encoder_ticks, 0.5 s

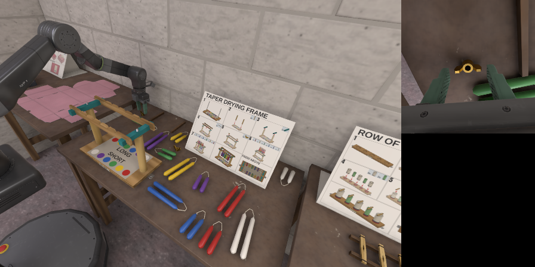R joints -5 72 45 0 63 13, 755 -6 37, 0 0 -100, -14 -99 0, 53. Torso joints 448. Base. Camera 82 -803 649, 69 39 -61, 54 -84 8
1993,2866,2561,2050,2766,2195,53,448,0,0,2048

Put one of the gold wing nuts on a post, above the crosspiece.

1993,2884,2558,2050,2752,2195,13,448,0,0,2048
